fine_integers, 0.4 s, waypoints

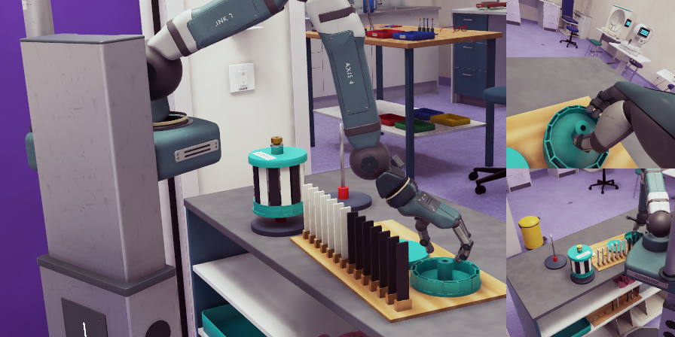R 369 -446 77, 34 4 -94, 12 -99 0, 46, tips 15 16 124, 21 77 126, 4 77 125. Base. Camera -900 -1119 628, 71 65 -25, 66 -75 -6
36945,-44590,7746,-30654,-1903,-5396,4551,1532,1641,12404,2075,7706,12551,383,7679,12550,0,0,0

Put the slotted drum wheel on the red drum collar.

37071,-44565,5155,-30653,-1903,-5396,4576,1549,1649,12407,2116,7777,12509,387,7672,12554,-6,0,0
